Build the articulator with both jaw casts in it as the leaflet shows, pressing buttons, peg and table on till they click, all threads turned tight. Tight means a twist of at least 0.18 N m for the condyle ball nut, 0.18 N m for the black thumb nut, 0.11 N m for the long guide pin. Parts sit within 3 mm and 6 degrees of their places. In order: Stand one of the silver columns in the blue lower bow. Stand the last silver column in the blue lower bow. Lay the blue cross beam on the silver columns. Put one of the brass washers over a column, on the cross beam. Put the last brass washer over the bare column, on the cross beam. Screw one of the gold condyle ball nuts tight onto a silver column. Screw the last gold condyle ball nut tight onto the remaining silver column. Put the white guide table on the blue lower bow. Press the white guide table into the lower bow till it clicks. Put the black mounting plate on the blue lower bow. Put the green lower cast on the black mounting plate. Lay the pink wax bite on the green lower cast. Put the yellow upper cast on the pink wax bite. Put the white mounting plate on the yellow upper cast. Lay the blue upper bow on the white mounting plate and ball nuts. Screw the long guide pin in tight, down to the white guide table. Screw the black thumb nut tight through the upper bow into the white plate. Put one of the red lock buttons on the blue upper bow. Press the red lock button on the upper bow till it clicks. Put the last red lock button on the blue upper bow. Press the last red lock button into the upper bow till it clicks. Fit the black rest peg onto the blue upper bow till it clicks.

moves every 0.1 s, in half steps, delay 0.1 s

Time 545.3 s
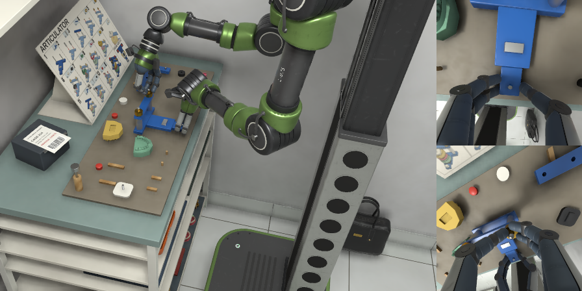C544 R463752575499600500555501583005t500490642i512507644m488519647e557692573 L493771555480598503521501598028t500524645i512479646m488479647e549694467

R505504495500532498500t500516493i500491496m500477491
R505504495500532498500t500515494i500494497m500478491
R507504494500532498500t500513495i500497499
R507504496500532498500t500510496i500500499m500481493
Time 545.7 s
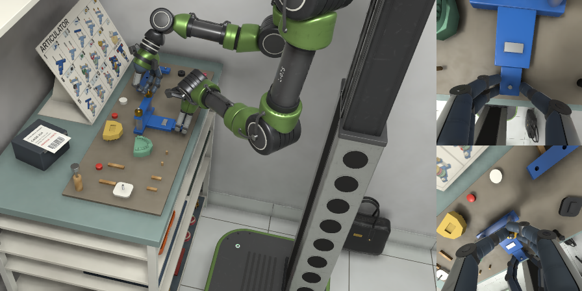C544 R462751575499600499569501573003t500491642i512503643m488520648e560692572 L494771555480598503521501598028t500524645i512479646m488479647e549694467

R507506496500526498500t500508497i500503501m500483494 Lt500478492i500518493m500518494
R507506496500520500500t500505498i500506502m500486495 Lt500483494i500515494m500514495
R507506496500516500500t500503499i500508503m500488496
R507506496500514500500t500502500i500509504
